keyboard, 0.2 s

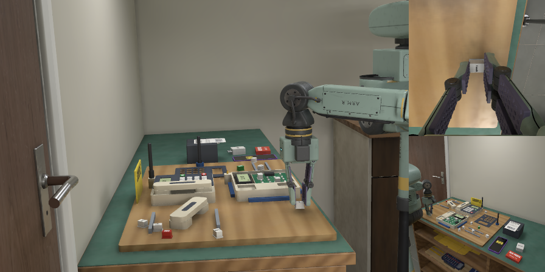R 213 385 1221, 0 100 0, 100 0 4, 19. Base. Camera 436, -1 18 98, 100 5 0

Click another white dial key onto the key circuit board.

> a5 r22 w13 e9 x6
